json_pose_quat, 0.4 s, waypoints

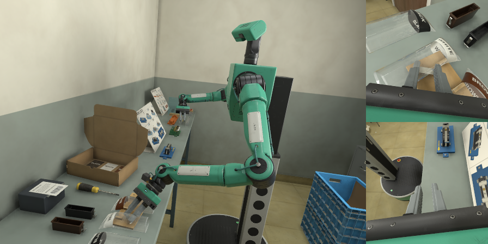R 443 -406 163, -15 73 -67, 98 20 -1, 19. L 492 602 31, 51 58 -64, 76 -65 0, 28. Base. Camera 243 1293 623, 11 -96 -27, -99 -14 9
{"right": {"position": [0.443, -0.406, 0.163], "rotation": [0.318, -0.578, -0.707, -0.256], "gripper": 0.019}, "left": {"position": [0.492, 0.602, 0.031], "rotation": [0.176, -0.822, -0.377, -0.388], "gripper": 0.028}, "base": [0.000, 0.000, 0.000]}

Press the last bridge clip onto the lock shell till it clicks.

{"right": {"position": [0.443, -0.406, 0.162]}, "left": {"position": [0.479, 0.571, 0.062], "rotation": [0.155, -0.823, -0.367, -0.405], "gripper": 0.000}}
